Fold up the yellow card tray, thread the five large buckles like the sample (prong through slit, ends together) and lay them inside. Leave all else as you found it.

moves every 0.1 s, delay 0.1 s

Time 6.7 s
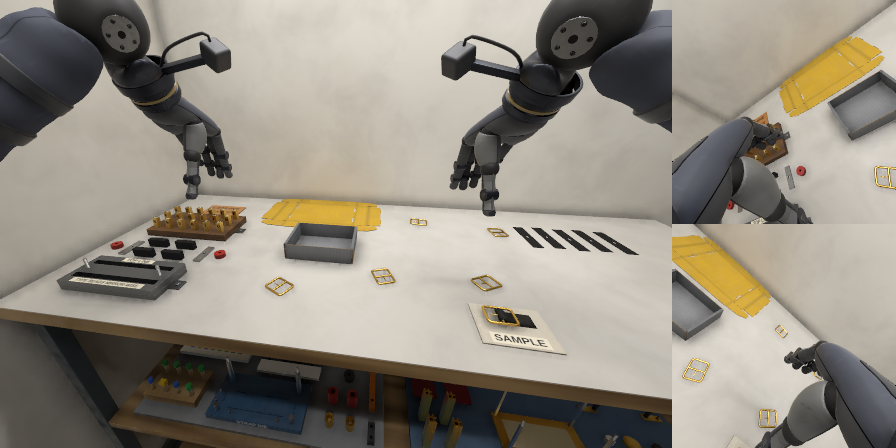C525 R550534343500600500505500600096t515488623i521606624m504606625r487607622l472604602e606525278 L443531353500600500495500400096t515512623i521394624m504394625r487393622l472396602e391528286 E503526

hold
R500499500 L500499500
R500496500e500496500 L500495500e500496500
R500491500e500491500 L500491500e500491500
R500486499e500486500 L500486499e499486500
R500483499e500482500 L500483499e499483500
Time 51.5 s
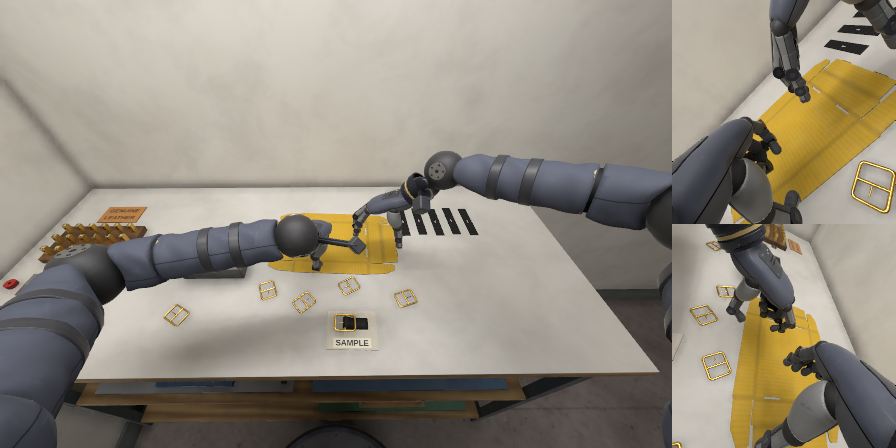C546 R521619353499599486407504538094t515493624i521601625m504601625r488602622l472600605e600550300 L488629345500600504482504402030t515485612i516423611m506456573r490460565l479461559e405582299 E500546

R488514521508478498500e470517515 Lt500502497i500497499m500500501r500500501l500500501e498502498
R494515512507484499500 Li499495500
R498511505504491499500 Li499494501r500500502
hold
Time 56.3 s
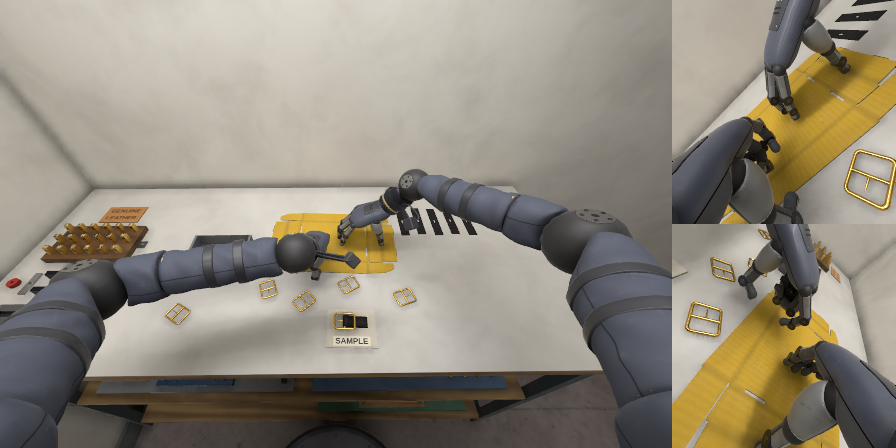C545 R515639366497600502400497503093t515492624i521601625m504599625r488602622l472600605e584570307 L487638347501600507482507402034t515487609i515420610m507457575r490460566l478461560e404587298 E500546

L499514508
Rm495513501 L499512507
L500509509
L500506512e502497503
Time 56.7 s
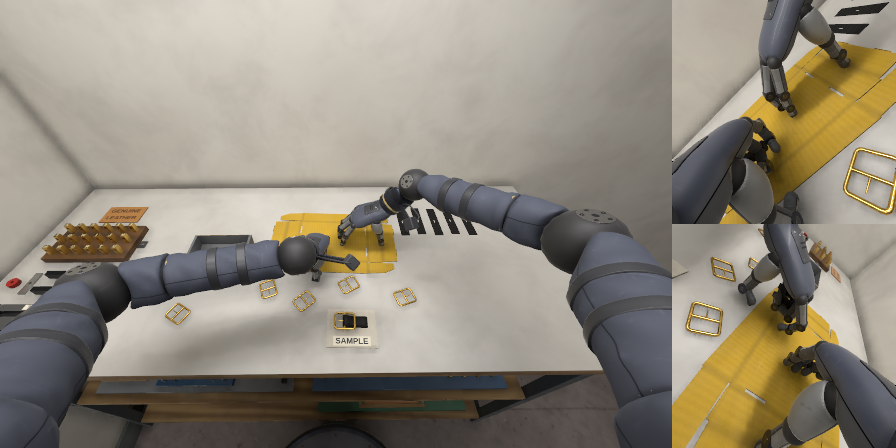C545 R515639366497600502400497503093t515492624i521601625m504599625r488602622l472600605e584570307 L487642348501600507482507402034t515487609i515420610m507457575r490460566l478461560e405589297 E500546

Rm495513501 L500504515
L499503515
Rm496514501 L499502514
R500529501 L499499513t500496500
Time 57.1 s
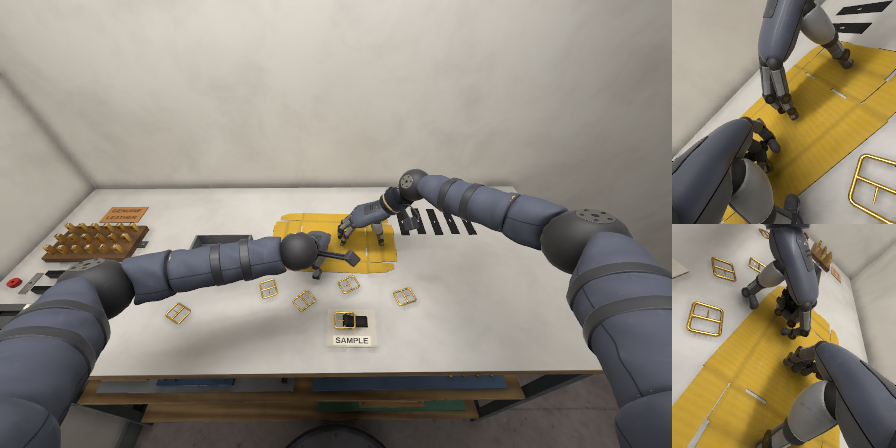C545 R515639366498600502400497503093t514492624i521601625m503600625r488602622l472600605e584570308 L488642351501600507482507402037t515490610i515420610m507457575r490460566l478461560e406588299 E500546

Rt501504501 L499497512
L500496512500500499500t499493498
Rt501504501 L500495513t499492497
R501529500m498514500 L500495513t500492496
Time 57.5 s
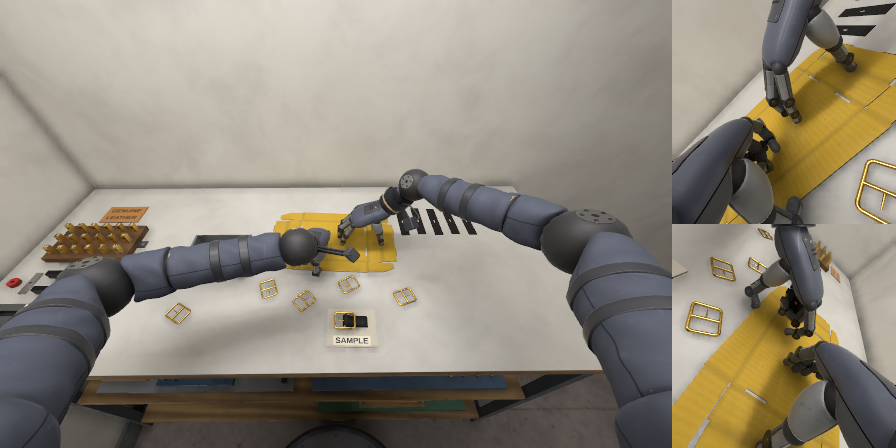C545 R515639366497600503400497504093t514492624i521601625m503600625r488602622l472600605e584570308 L488640352501600507482507402038t515491612i515420610m507457575r490460566l478461560e406587299 E500546

Rm499515500 L500495514t501492496
Rt501503501 L500497513t501497498
L500498512t500502501
Rm499514500 L499499512t500503502
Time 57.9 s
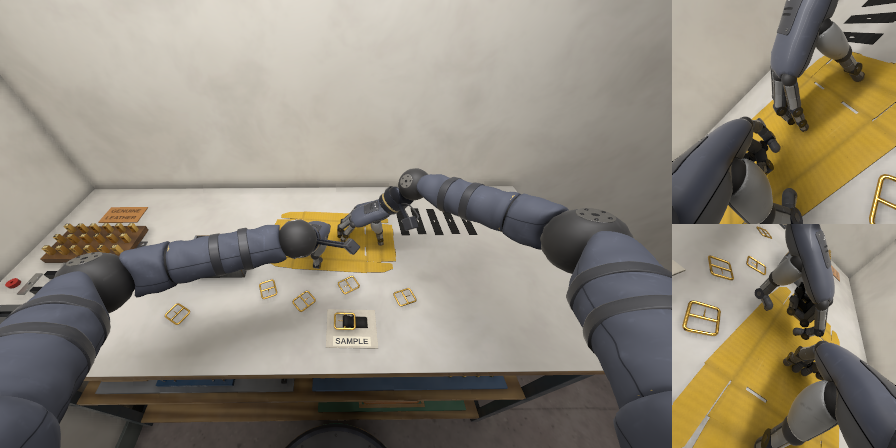C546 R515639366498600502400498504092t516494625i521601625m503601625r488602622l472600605e584569307 L488637355501600507482507402030t515483608i515420610m507457575r490460566l478461560e406585300 E500546

Rt500501500m499514500 L499501511
hold
Rm499514500
Rt499501500m499514500
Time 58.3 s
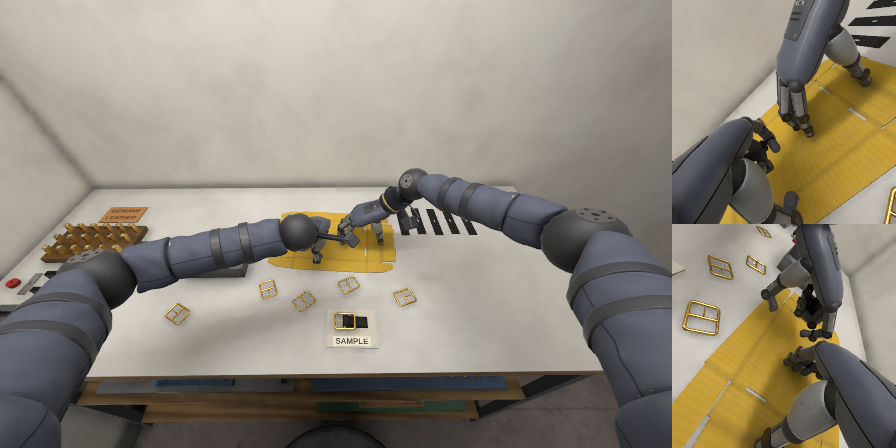C545 R515639366498600503400498504092t516494625i521601625m503601625r488602622l472600605e584569307 L488636357501600507482507402033t515486610i515420610m507457575r490460566l478461560e407585301 E500546

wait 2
Rt499501500m500514500
R501529497497499495500t499500500 L499505506
L499506507
Rm500515500
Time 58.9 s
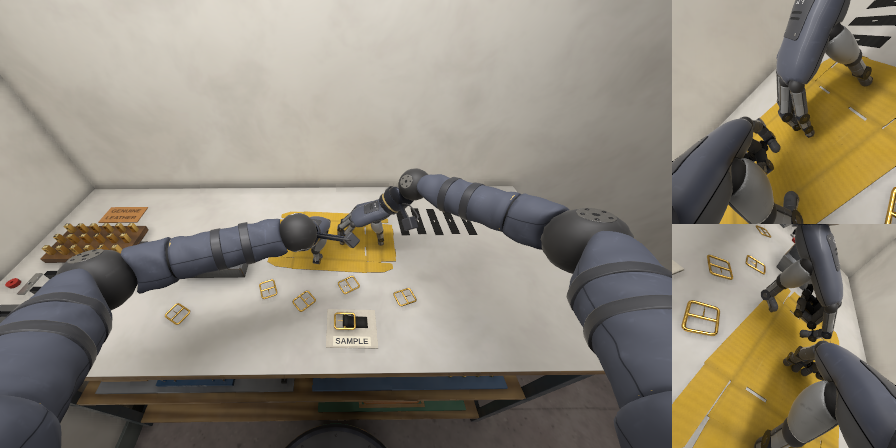C545 R515639366498600503400498505093t516493624i521601625m504601625r488602622l472600605e584569307 L488636358501600507482507402033t515486610i515420610m507457575r490460566l478461560e407585301 E500546

Rt499500500 L499504505
Rt498500500
hold
L499502503
L497498495500501500500
Rt498499500 L496495487500503500500
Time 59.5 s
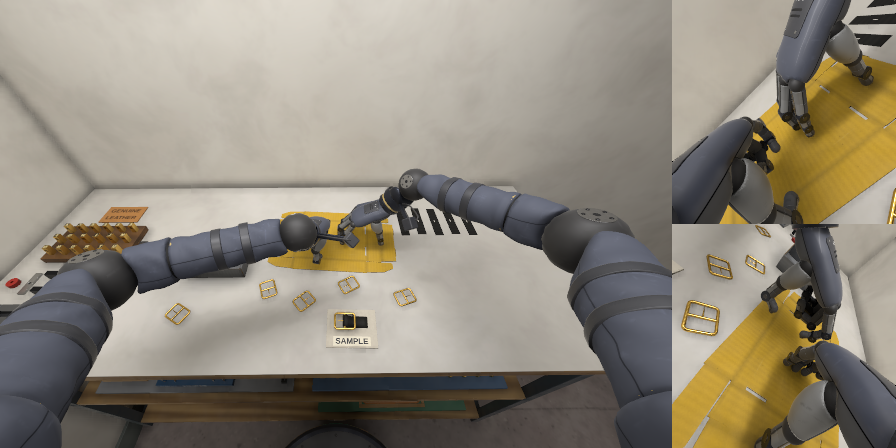C546 R515639366498600503400498505093t515493625i521601625m504601625r488602622l472600605e584569307 L488636358501600507482507402033t515486610i515420610m507457575r490460566l478461560e407585300 E500546

L496506484e489499495
L497518487e494505494
L498522495
L499518503
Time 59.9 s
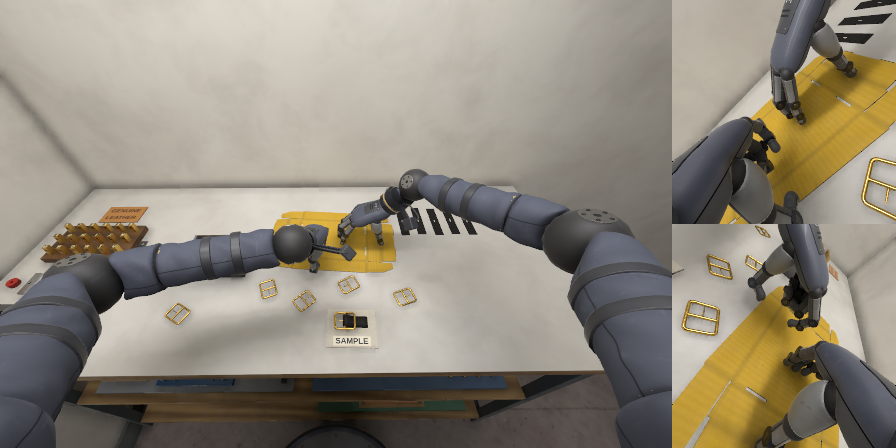C545 R515639366497600503400497505093t515493625i521601625m504601625r488602622l472600605e585570307 L486638350501600508480508402033t515486610i515420610m507457575r490460566l478461560e403585298 E500546

L500514507
L500511507
L499508510
R501529498t499499499 L499507513
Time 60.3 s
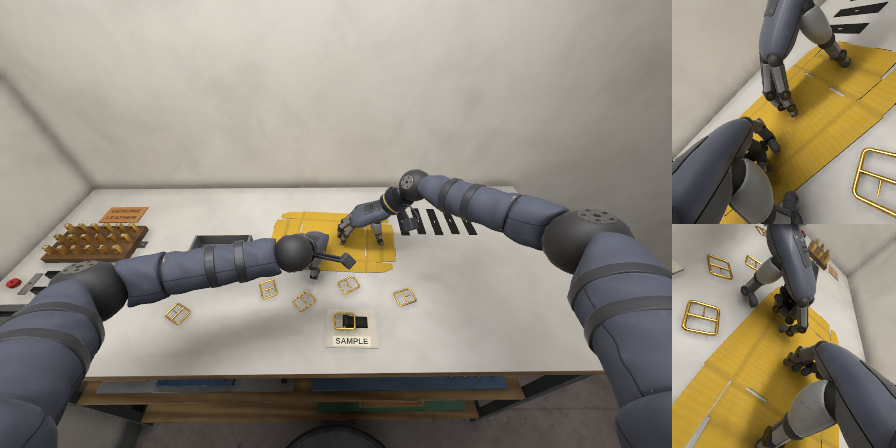C545 R515639366497600503400497505093t515493625i521601625m504601625r488602622l472600605e585570307 L487642350501600508479508402033t515486609i515420610m507457575r490460566l478461560e404588298 E500546

Rt499498499 L499503512
R500530498m501515500 L499499511
Rt500498499 L499496511
Rt500499498 L500493512
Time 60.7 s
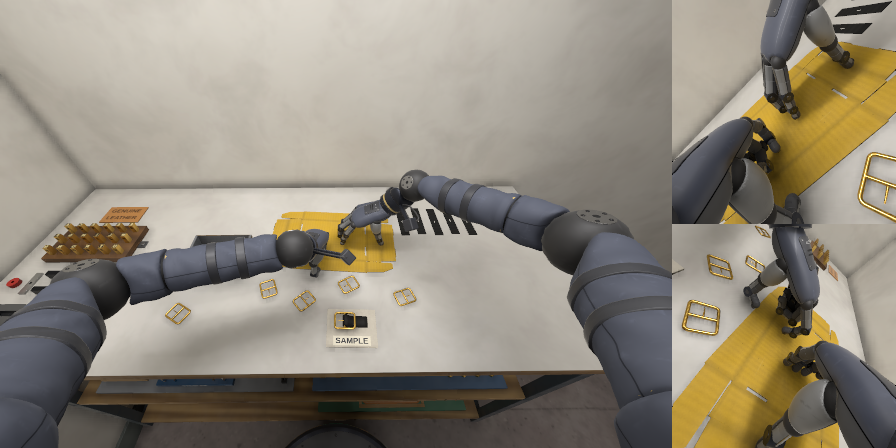C545 R515639366497600503400497505093t514493624i521601625m504601625r488602622l472600605e585570307 L487641352501600507479507402036t516489611i515420610m507457575r490460566l478461560e405587298 E500546

Rt500498498m501515499 L500492514t499496498
Rt499495497 L500493516t499494497
L500494518
Rm502515500 L500496520t500491496
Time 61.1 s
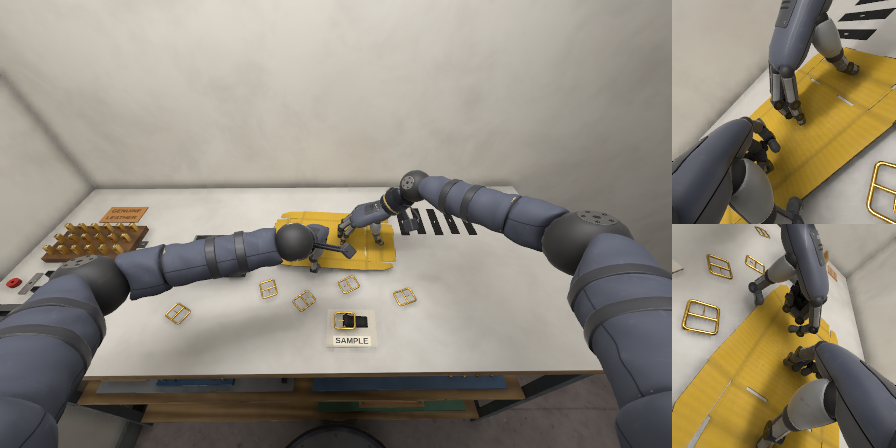C545 R515639367496600504400496505094t515493623i521601625m503601624r488602622l472600605e585570307 L487638354501600507479507402039t516492612i515420610m507457575r490460566l478461560e405586299 E500546

R502530497t499496499m502513501 L501500517t500497499
Rt499498499 L500502513t500501501
Rt500499501m501504501 L500503509
R502530497t500507503i500496501m500493501
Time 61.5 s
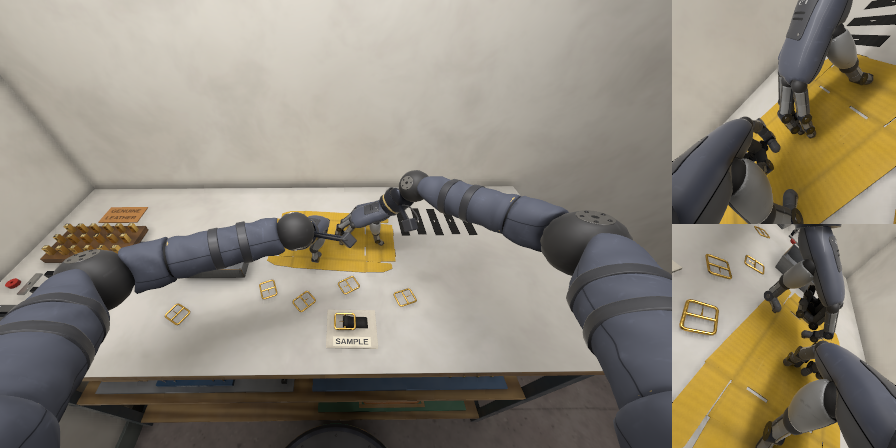C546 R515639366497600503400496505096t515491622i521601625m504611624r488602622l472600605e584570307 L487636359501600508479508402032t515485609i515420610m507457575r490460566l478461560e407584300 E500546

Rt501510503i501494501m500489501r500495500l500497501 Lt500501500
Ri501496501r500499500l500501499
Rt501514504m500490502r500501500
Rt501515504i501495502
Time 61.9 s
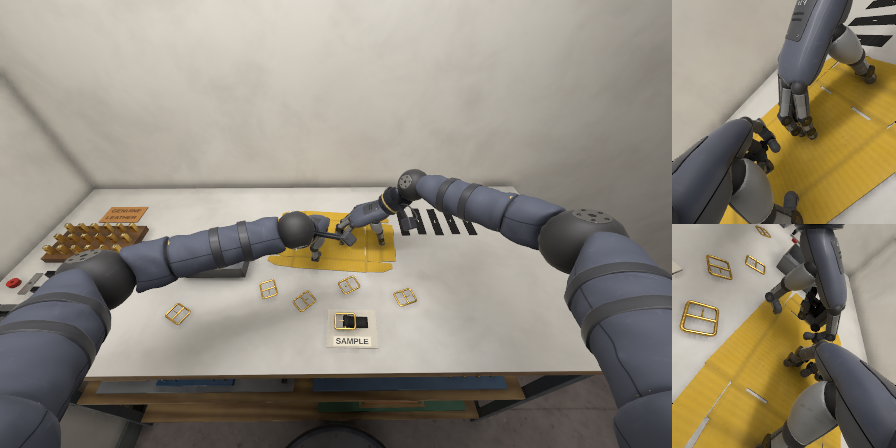C546 R515639366498600502400498505096t514488623i520600625m504610624r488599622l473596606e584570308 L487636359501600508480508402034t515486609i515420610m507457575r490460566l478461560e407584300 E500546

R503530497t501516504i501494502m500490502 L500503504
Rt501514503r500497500l499501500
Ri501495501r499500500l499504498
Rt501514503i501494501r500501500
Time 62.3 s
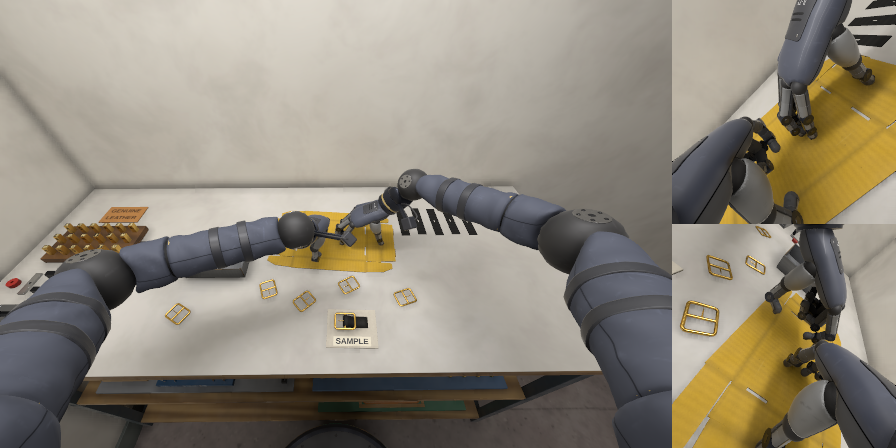C546 R515639366498600502400498505096t514490624i520600626m504610624r488601622l473597606e584570308 L487636359501600508480508402034t515487609i515420610m507457575r490460566l478461560e407584300 E500546

Rt501516503
Rt501517504i501493502m500490502
Rt501519504i501492502 L499500498e497496501
Rt501520504 L498496488499501500500
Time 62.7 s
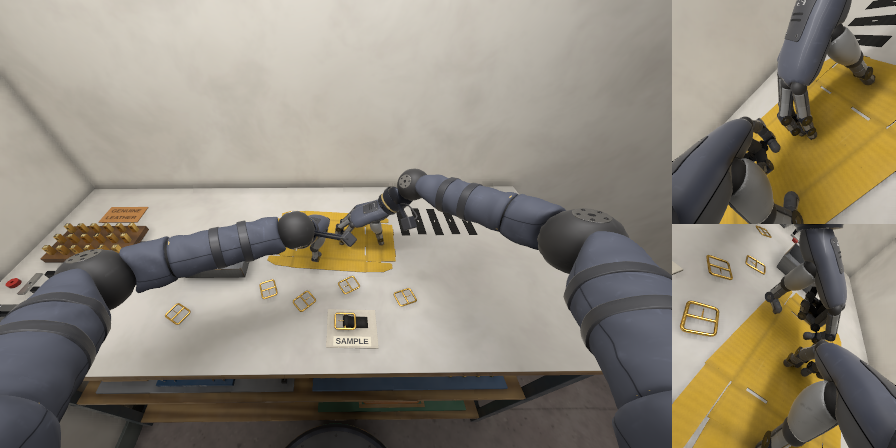C546 R515639366498600502400498505096t514490624i520600625m504609624r488602622l472601604e584570308 L487636359501600508480508402034t515487609i515420610m507457575r490460566l478461560e407584300 E500546

Rt501521504i501491502m500489502 L497500483
Rt501522504i501490502 L497514483499501500500
L498522490
Rt501521503 L499521500
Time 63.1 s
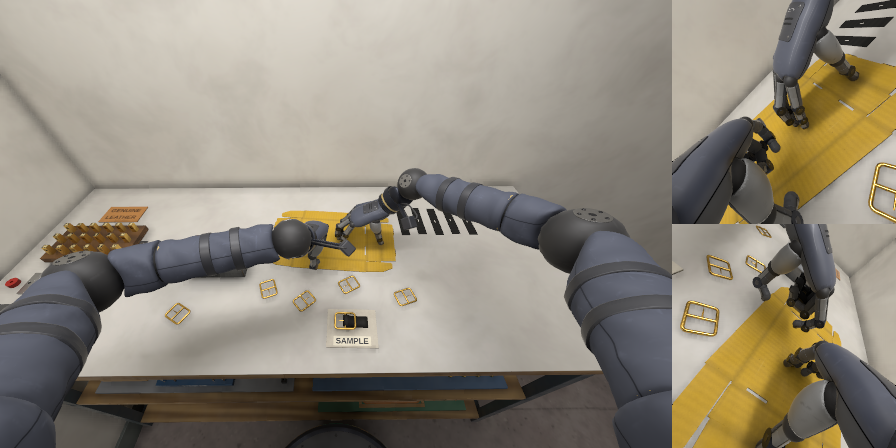C545 R515639366498600502400498505096t514491624i520600626m504609624r488602622l472601604e584570308 L487636351502600508478508403034t515487609i515420610m507457575r490460566l478461560e403585299 E500546

Rt501520503i501491502 L500516506
Rt501519503 L501513507
Rm500490502 L500509509
Rt501517503i501492501m500491502 L500508512
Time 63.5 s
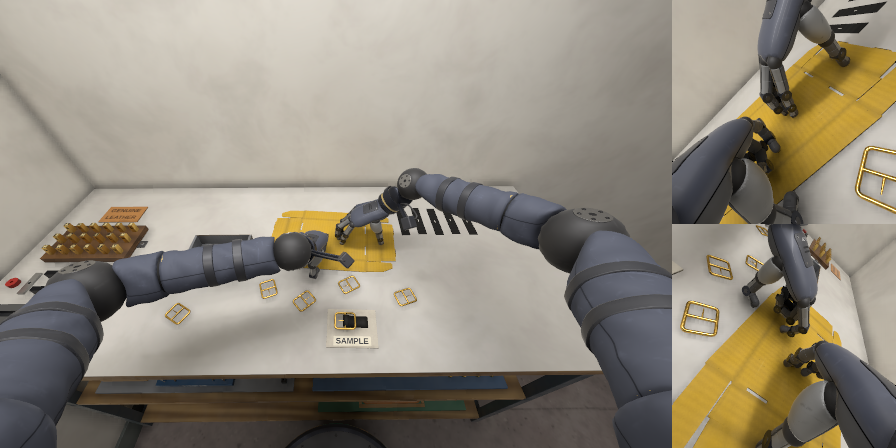C545 R515639366498600502400498505096t514491624i520600626m504609624r488602622l472601604e584570308 L487642351502600507478508403034t515487609i515420610m507457575r490460566l478461560e404587297 E500546

Rt501516503i501493501 L500507515
L500507516
Rt502514503i502494502 L500505516t500498501e502497503
Rt502513503m501492502 L499502514e501495503
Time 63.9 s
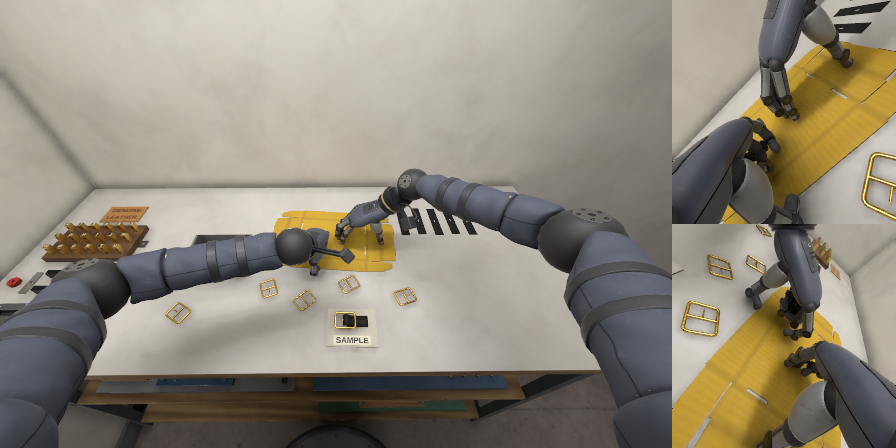C545 R515639367498600503400498505096t513491624i519600625m503608624r488602622l472601604e584570309 L487642353501600506478507403037t515490609i515420610m507457575r490460566l478461560e405587299 E500546

Rt502512503i502495502 L499500514t500494500
L500498514t499493499
Rt502515503i502494501 L500496514t499491497
Rt502519503i502492501m501490502 L501495515t499490496
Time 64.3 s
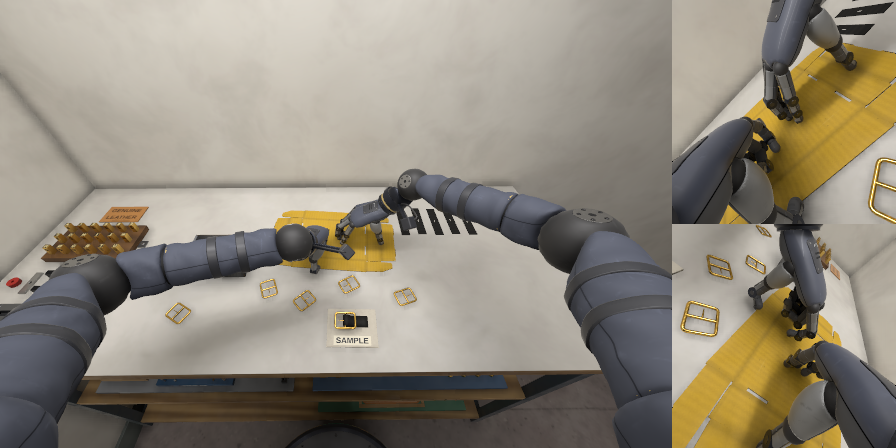C545 R515639367498600502400498505096t513491624i519600626m503608624r488602622l472601604e584570308 L487641354501600506478506403040t517493612i515420610m507457575r490460566l478461560e405586300 E500546

Rt502522504i502490502 L501495516t499489495
Ri502490502 L501495517t500489495
Rt501518503i502492502 L502496518t500490494
Rt501515503i502493502m502494502 L503497516t501492495
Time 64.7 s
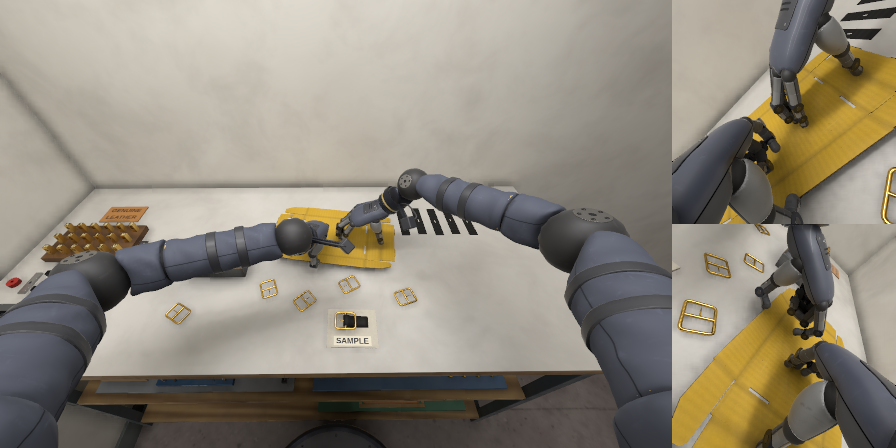C545 R515639367498600503400498506096t514492624i518600625m502606623r488602622l472601604e584570308 L487638357501600507478507403035t515488611i515420610m507457575r490460566l478461560e406584300 E500546

Rt502513502i503494501 L502498514
Rt502511502i503495501m502496502 L502501513t502494497
Rt502510502i503496501
Rt502508502i503497501 Lt502497499
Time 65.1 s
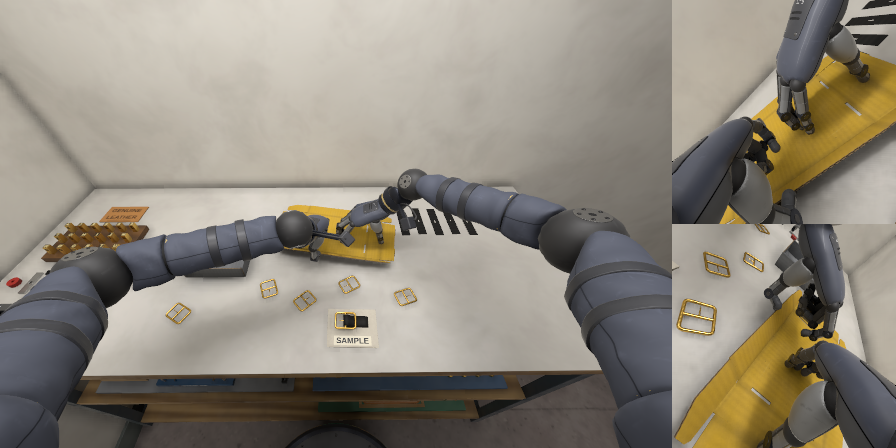C545 R515639367499600503400498506096t513491624i517600625m502605623r488602622l472601604e584570308 L487636359502600507478507403031t515484607i515420610m507457575r490460566l478461560e407583301 E500546

Rt502507502i503498501 Lt502498500
Rt502505502i504499501m502497502 Lt502498501
Rt502504501 L500502506500503500500t503499501
L497497503500508500500t503498501
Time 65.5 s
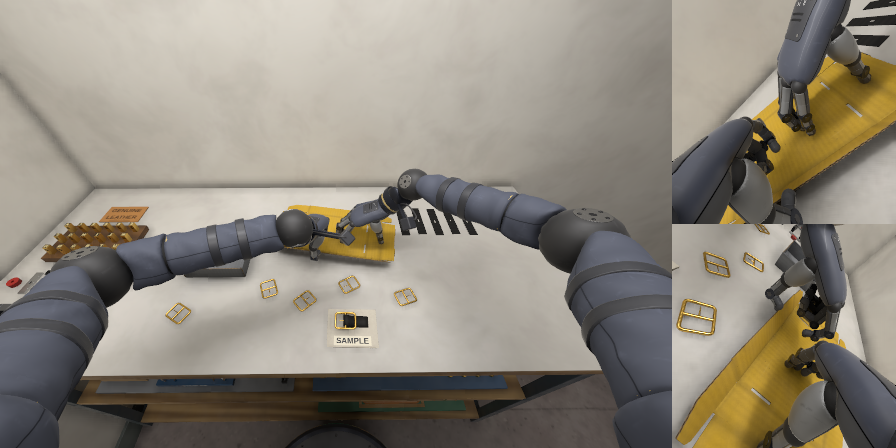C545 R515639367498600503400498506096t513491624i517600625m502605623r488602622l472601604e584570308 L487636359502600507478507403031t515484607i515420610m507457575r490460566l478461560e407583301 E500546

R503526495t502507502i503498501 L496495502500508500500t502498501
R503519494t502509502m501496502
R503515495t502509503i502497501 Lt498502501
R503511495t502511503i502495501m502494502 Lt498503501
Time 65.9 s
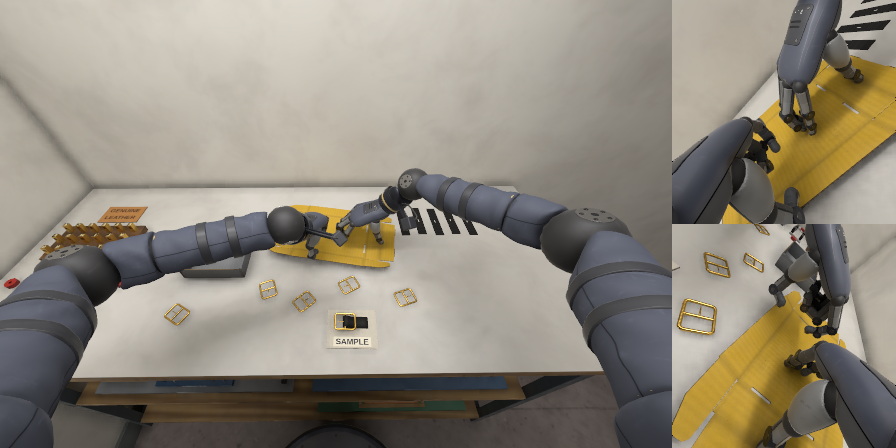C546 R515639366498600503400498505096t513492624i518601626m502605623r488602622l472601604e585569307 L486634358502600507469507405030t518483609i515420610m507457575r490460566l478461560e403581299 E500546

R502507495t501514503i502493501m502493502
R501502496t502515502i502492501m502492502 Lt499502500
R500499500497503494500t502510501i501494501
R500497506496510492500t501502500i501499500m501497501
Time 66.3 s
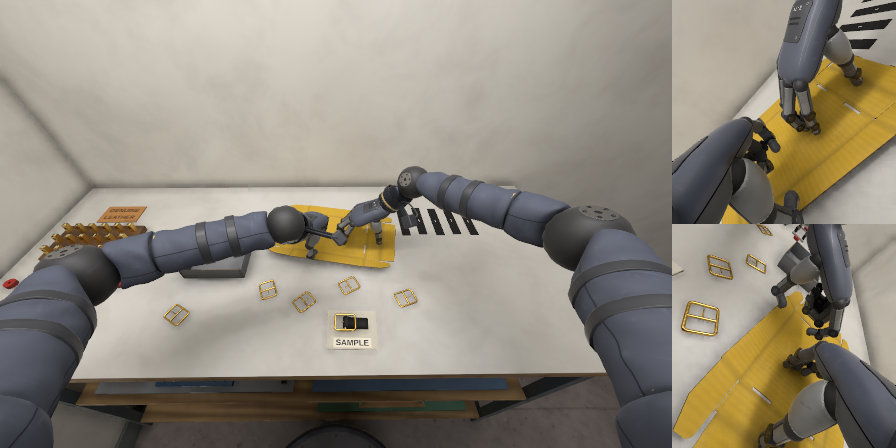C546 R515638364501600501400500504082t514503626i520596626m503602625r488602622l472601604e585568306 L486634358502600507470507405033t516486610i515420610m507457575r490460566l478461560e403581298 E500546

R501497507497510493500t500486498i500506499m500499501r500499500l500499501
R501499503498505496500m500501500r499500500l500499500
Rt500490498i500505499
hold
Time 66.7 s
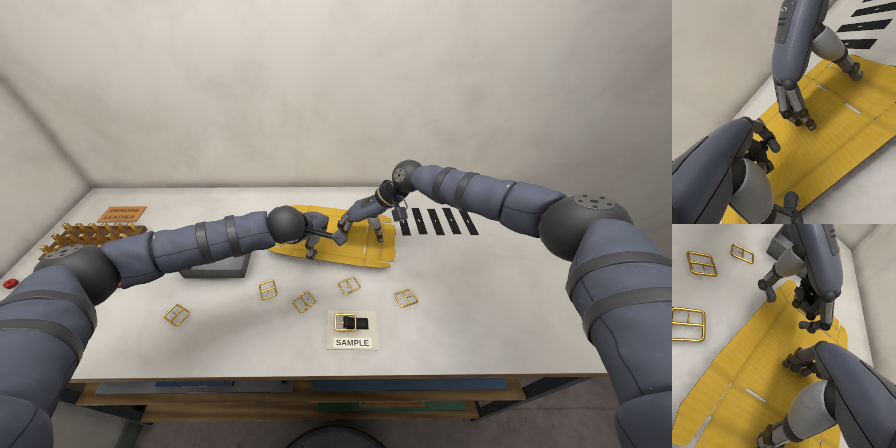C546 R516637366508600496402509515089t515496625i521599626m504601625r488601622l472600605e582564307 L486634358502600507470507405034t515487609i515420610m507457575r490460566l478461560e403581298 E500546

hold
R499494502502501502500m499500500r501500500 L500499498
R498489503503502504500 L500498496
R499491502 L500498497
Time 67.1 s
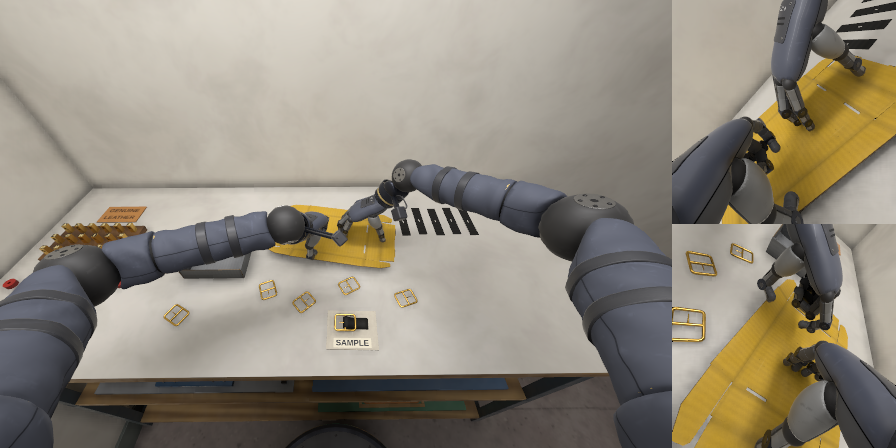C546 R515636366508600497402508516094t515493624i521601625m504601625r487601622l473597606e583564307 L486634357502600507469507405034t515487609i515420610m507457575r490460566l478461560e403581298 E500546

R500497500
R499500500501500500500
hold
R500500500500500500500
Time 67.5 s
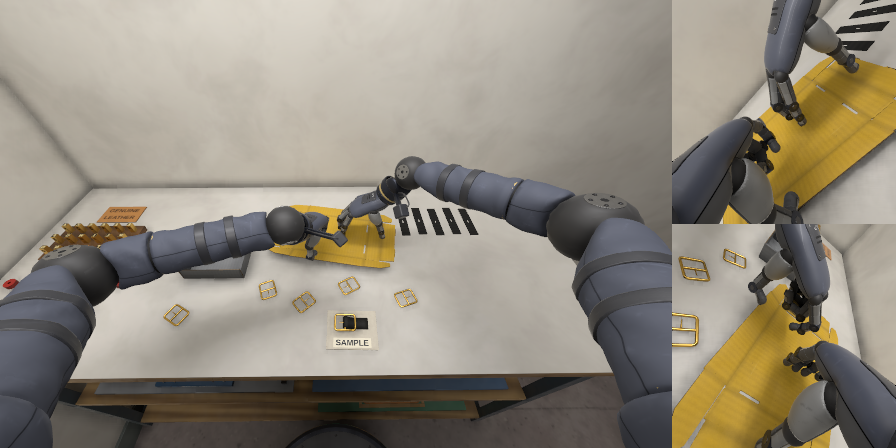C546 R515633367505600499402505517094t515493624i521601625m503601625r488601622l473597606e584563307 L486633357502600507469507405034t515487609i515420610m507457575r490460566l478461560e403581298 E500546

hold
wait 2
L500500499
L500499497
L500498496
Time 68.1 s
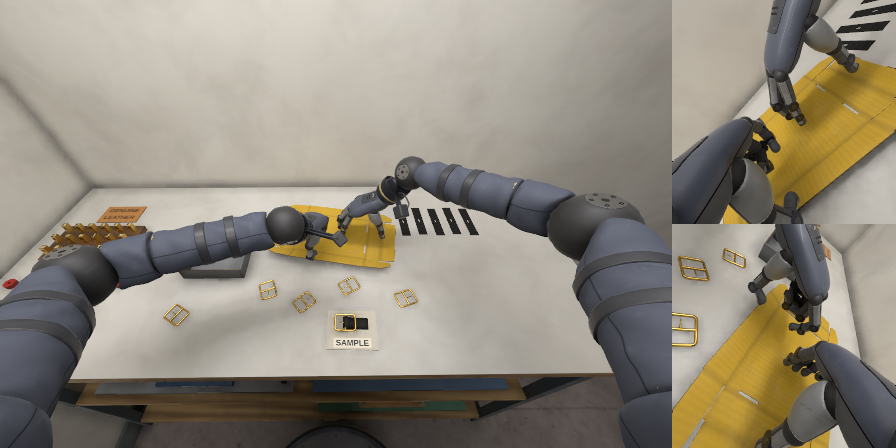C546 R515633367505600499402505517094t515493624i521601625m503601625r488601622l473597606e584563307 L486633356502600507469507405034t515487609i515420610m507457575r490460566l478461560e403581298 E500546

hold
L499499499
hold
hold
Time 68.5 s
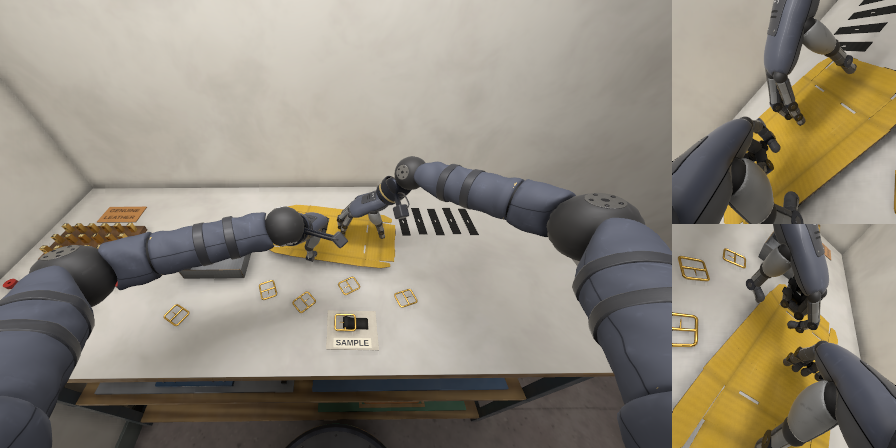C546 R515633367505600499402505517094t515493624i521601625m503601625r488601622l473597606e584563307 L486633355502600507469507405034t515487609i515420610m507457575r490460566l478461560e402581298 E500546

hold
hold
R500505500
R500511500
R500511500
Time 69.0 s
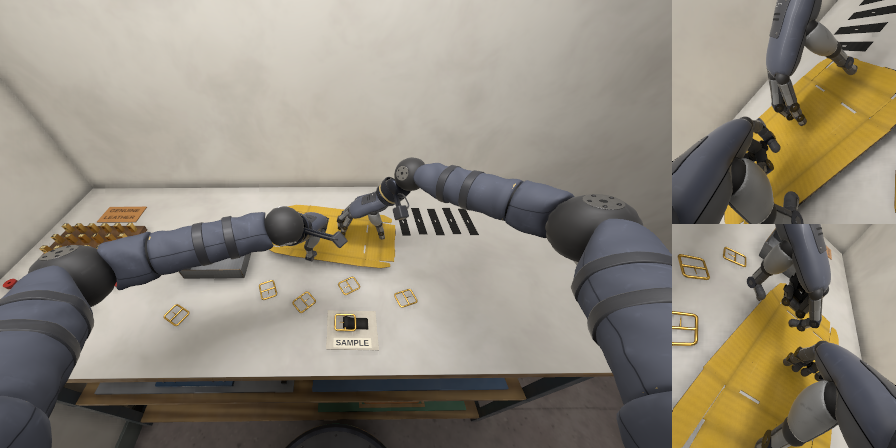C546 R515635367505600499402505517094t515493624i521601625m503601625r488601622l473597606e584564307 L486633355502600507469507405034t515487609i515420610m507457575r490460566l478461560e402581298 E500546

R500508500
R500507500
R500508500
R501511499m500500501
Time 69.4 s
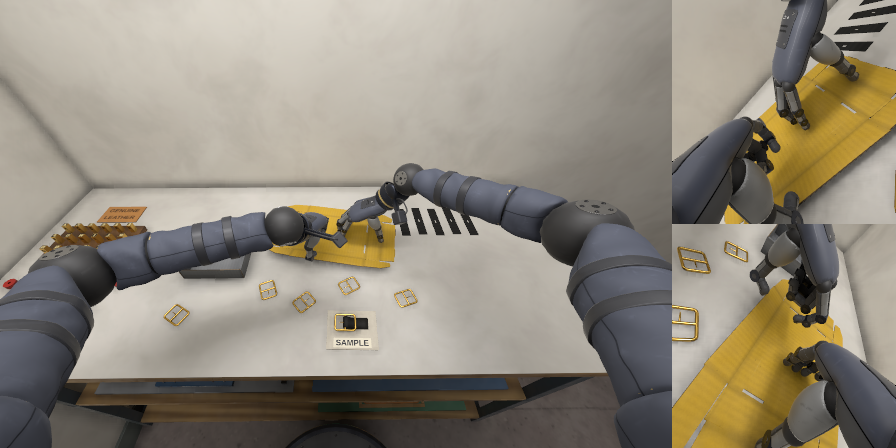C546 R515638367504600499402504517093t515493624i521601625m504601625r488601622l473597606e583566307 L486632356502600507470507405034t515487609i515420610m507457575r490460566l478461560e402581298 E500546

R501513499
Rm500502501
Rm500502502
hold
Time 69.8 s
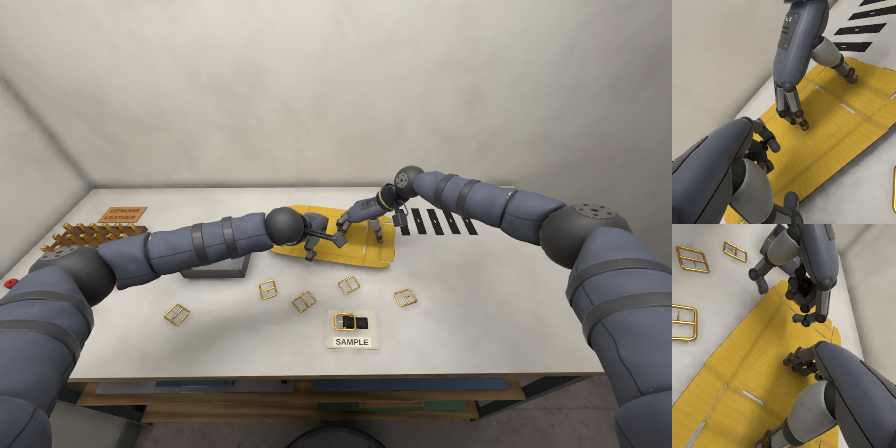C546 R514638368502600501402502518093t515493624i521601625m504600624r488601622l473597606e583568307 L486632356502600507470507405034t515487609i515420610m507457575r490460566l478461560e402581298 E500546

Rm500503502 L500501502
R501512499m500503502
R501515499498500497500
R502518499m499504502
R502520499m499505503
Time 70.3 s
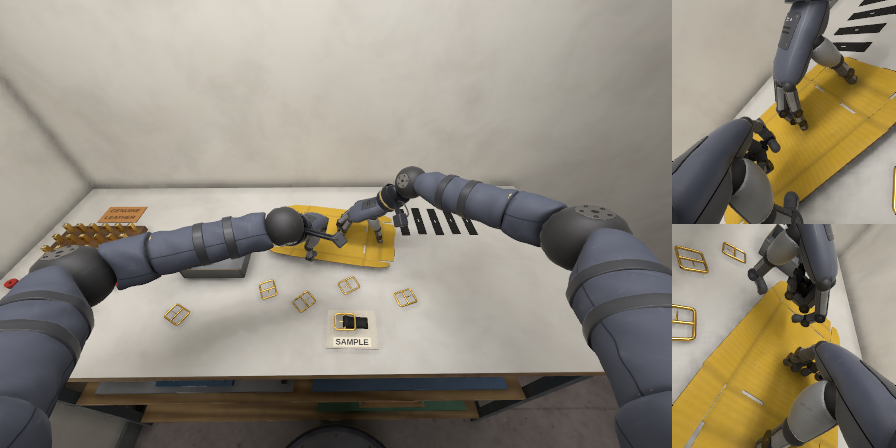C546 R514638368501600501402501518092t515493624i521601625m505599624r488601622l473597606e584568307 L486632356502600507470507405034t515487609i515420610m507457575r490460566l478461560e402581299 E500546

R502522499
hold
R502522498m498506503
hold
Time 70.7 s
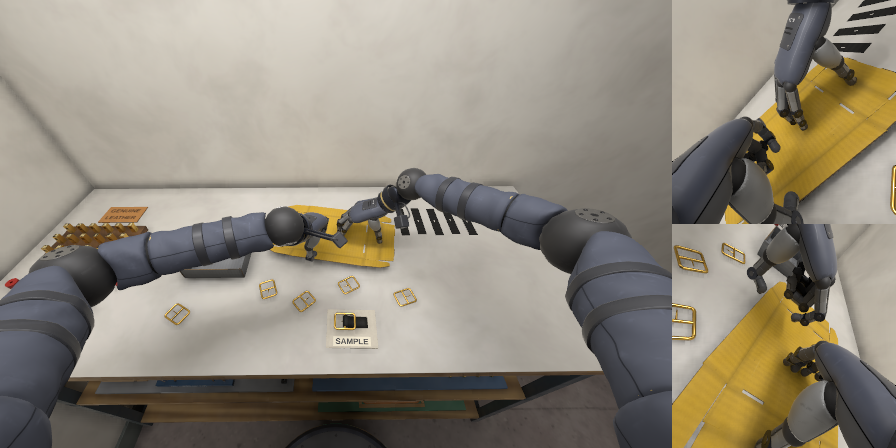C546 R514639369499600502402499518093t515492624i521601625m505599625r488601622l473597606e584570307 L486632356502600507470507405034t515487609i515420610m507457575r490460566l478461560e402581299 E500546

Rm497507503
hold
R502524499497499495500m497508502
R502526499497500496500
R502527499496500495500m497510502
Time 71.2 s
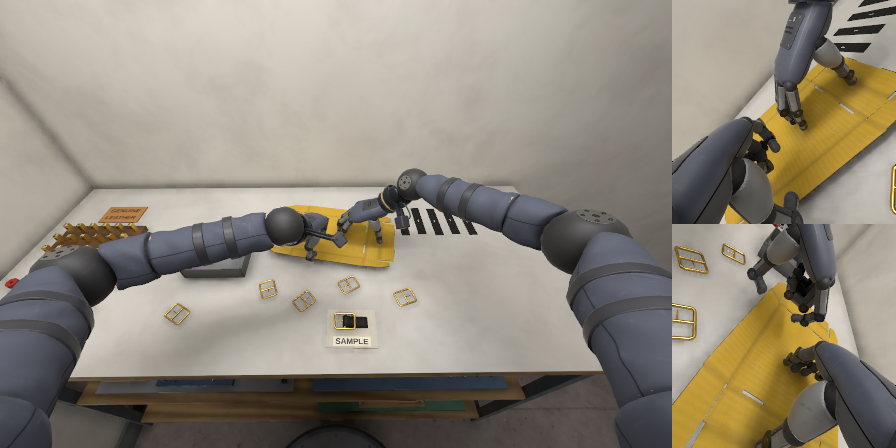C546 R514639369498600503402497518093t515492624i521601625m505599625r488601622l473597606e585570307 L486632356502600507469507405034t515487609i515420610m507457575r490460566l478461560e402581299 E500546

R503528499
Rm497511501
Rt501502501m497512501
Rm497513501
hold
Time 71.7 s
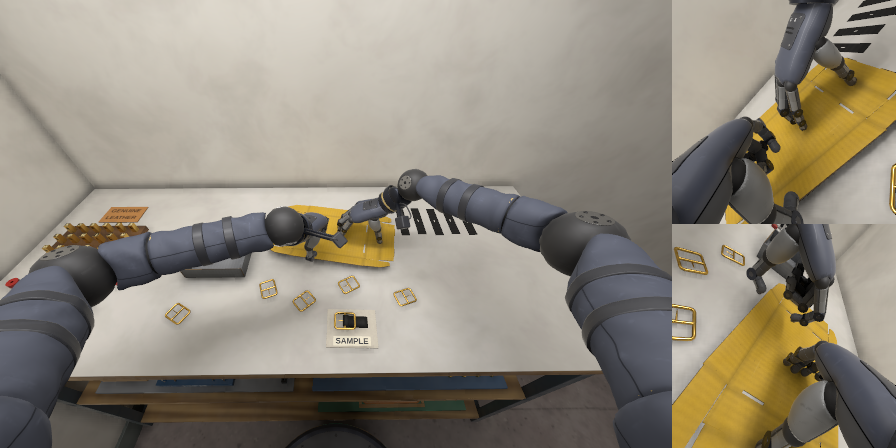C545 R514639369497600503402497518093t514492624i521601625m505598625r488601622l473597606e584571307 L486632356502600507469508405034t515487609i515420610m507457575r490460566l478461560e402581300 E500546

Rm496514500 L500505504
Rt502501500 L500514499
R502529499m496515500 L501524495499501500500
L500525498
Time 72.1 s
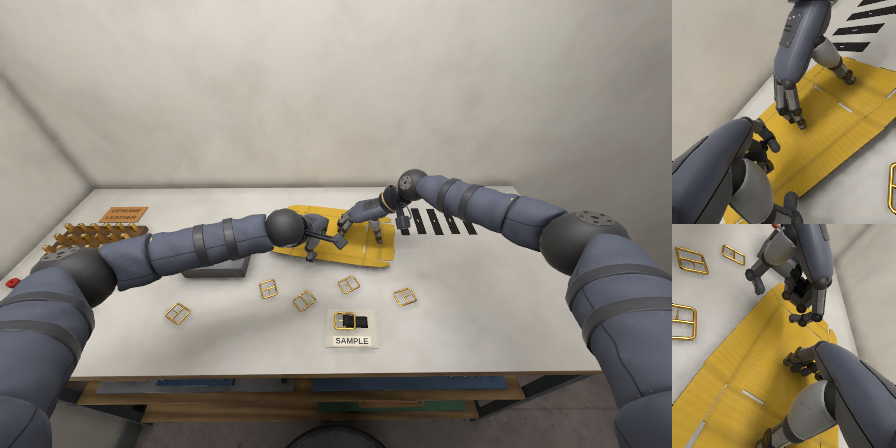C545 R514639369497600503402497518093t514492624i521601625m504599625r488601622l472597606e584570307 L486634355502600507470508405034t515487609i515420610m507457575r490460566l478461560e402582299 E500546

L500519505
Rt502502501m496515500 L500513507
L500509508
Rm496516500 L501506510
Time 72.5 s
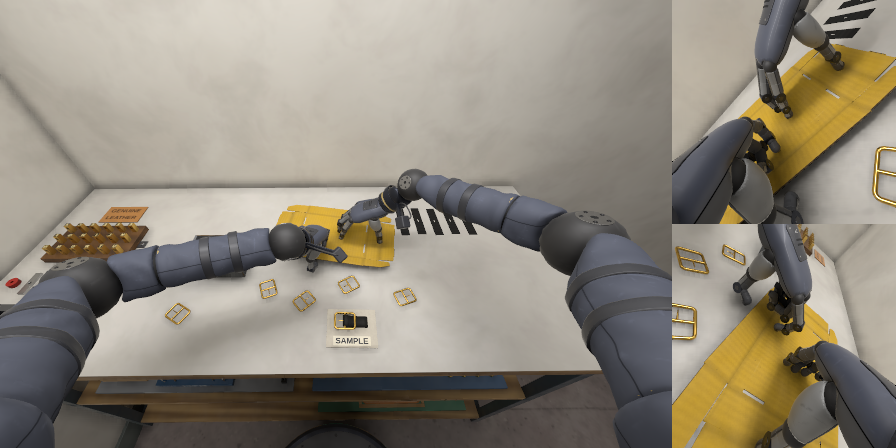C545 R514639369498600503402497518093t515492624i521601625m504599625r488601622l472598606e584570307 L486641354502600507469507405034t515487609i515420610m507457575r490460566l478461560e403586298 E500546

L501503512
L501499511
Rm495516499 L500496509
Rm495517499 L500494508
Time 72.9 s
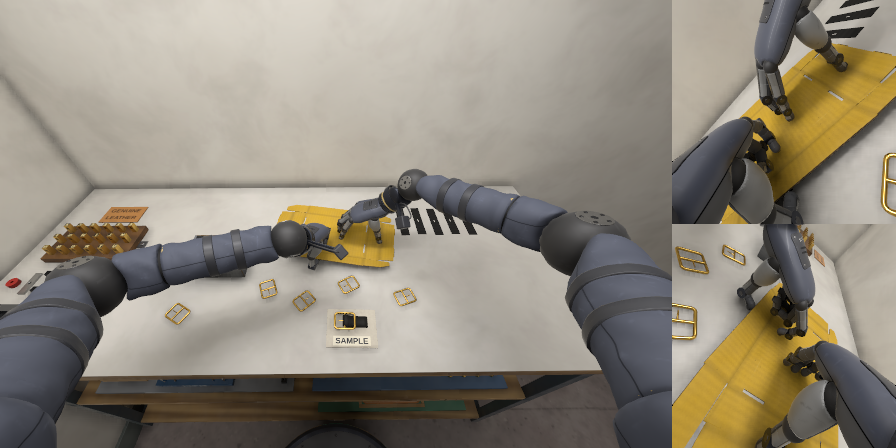C545 R514639369498600503402497518092t515493625i521601625m504599625r488601622l472598606e584571307 L487641357502600507469507405034t515487609i515420610m507457575r490460566l478461560e404586299 E500546

Rt503501500 L500494509
L500495510e501493504
L500495512t500499500e501492504
R502528499 L501497514e503494504
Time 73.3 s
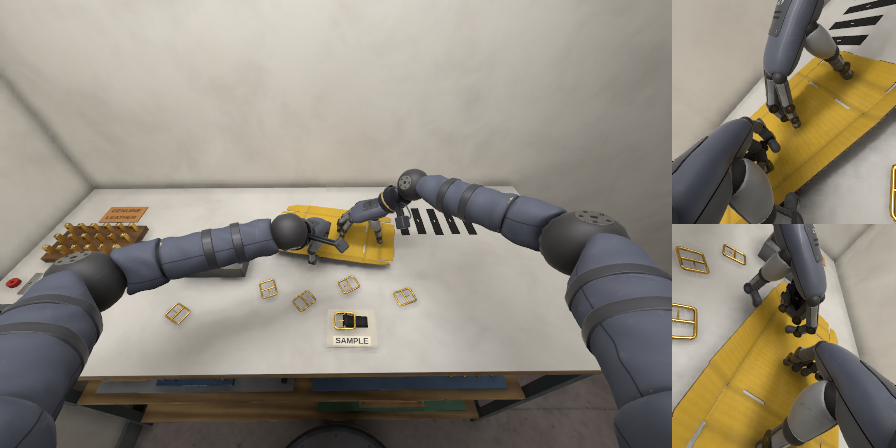C545 R514639369498600502402498518095t514492624i521601625m503602625r488601622l472598606e584570308 L487637358502600507469507405035t516488610i515420610m507457575r490460566l478461560e404583300 E500546

L502499515t499498499
Rm499507501 L502502516t499497499
R503529499m500503501 L502504517
Rt504503501m500500501 L501507514t499495499
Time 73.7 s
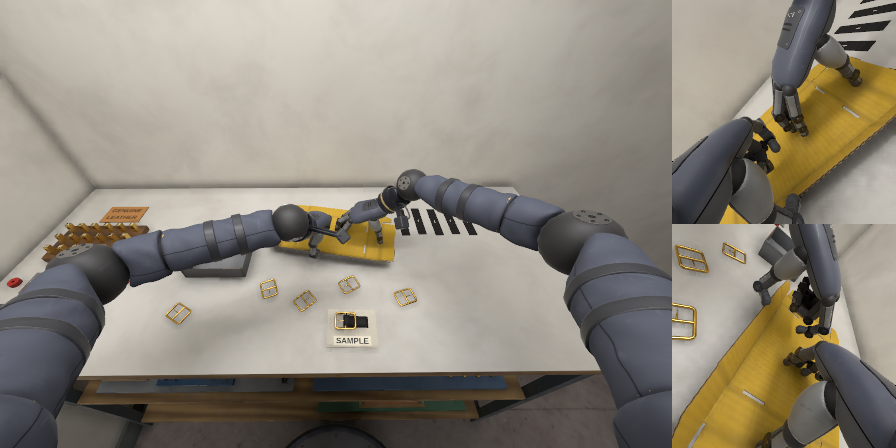C545 R514639370499600502402499518096t514491624i521601625m500613624r488601622l472598606e584570308 L488635362502600507469507405036t516489610i515420610m507457575r490460566l478461560e406582302 E500546

R503530499m501495502
Rt504504501m502492502
Rm502490502 Lt500497500
Rt504505502m503488503
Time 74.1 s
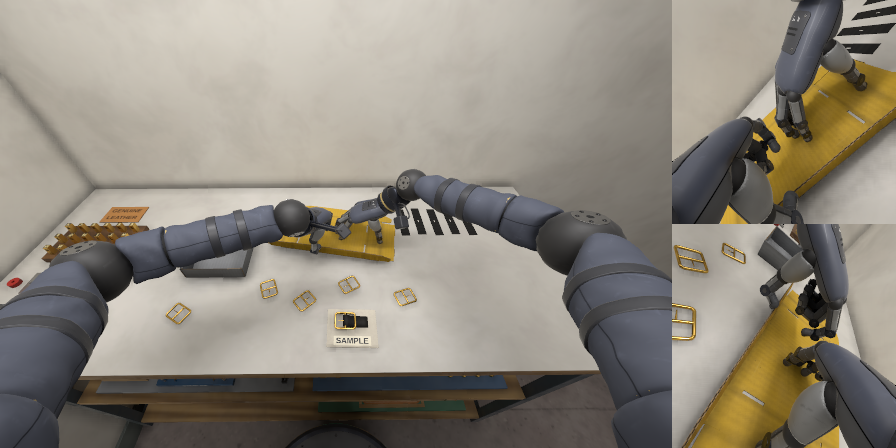C545 R514639370499600502402498518096t515491624i521601625m501614624r488601622l472598606e583571308 L488634364502600507469507405033t515486608i515420610m507457575r490460566l478461560e407581302 E500546

Rt504506502m503486503 L499508505t500499501
Ri500501500m504485503 L497504496
Rt503507502m504484503 L495500484
Rm503483502 L495508480t499500501
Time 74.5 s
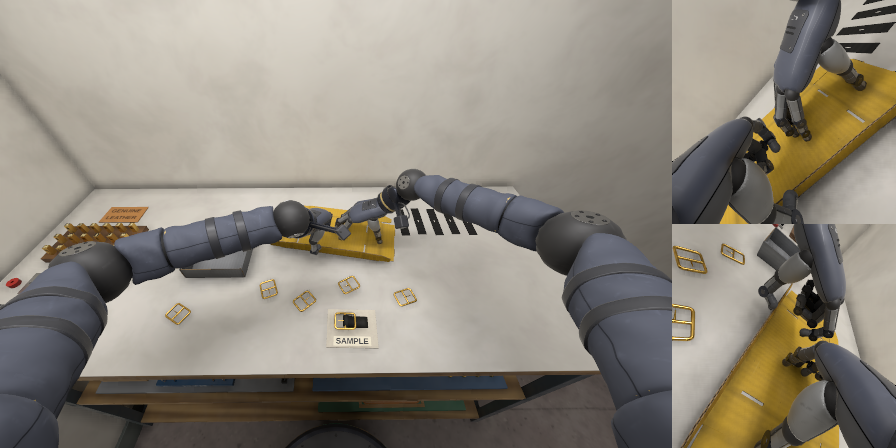C545 R514639370498600502402498518096t516490624i522600626m502611624r488601622l472598605e583571308 L488634362502600507469507405033t516485608i515420610m507457575r490460566l478461560e406581301 E500546

Rt502508502m502482502 L496520482
Rt502509502i498502499m502482502 L498523493t500502501
Rm502482502 L501517506t500502500
Rt502510503i498503499m502482503 L500510517e504498504
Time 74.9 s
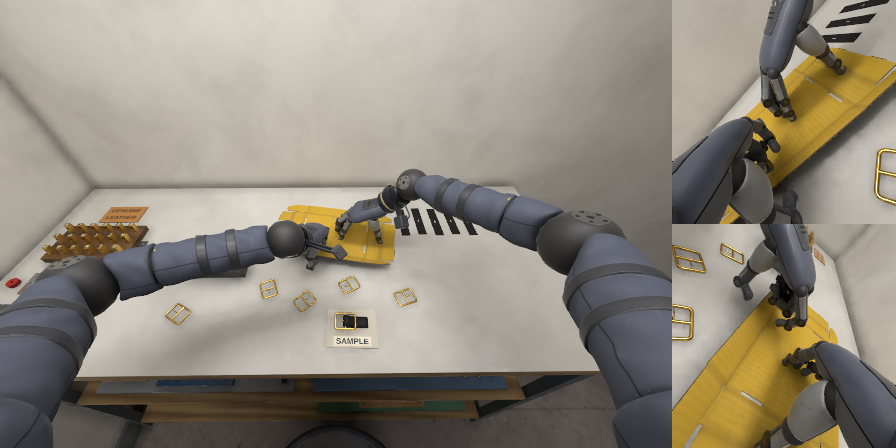C545 R514639370498600502402498518096t516490624i522600626m504606624r488601622l472599605e584571307 L486639354502600507469507405033t515486610i515420610m507457575r490460566l478461560e402585297 E500546

Rt502511503m502483503 L497505521
Rt502512503m502483503 L496497521
Rt501513503i499501500m501483504 L497492517
Rt501514503m501483504 L496490518
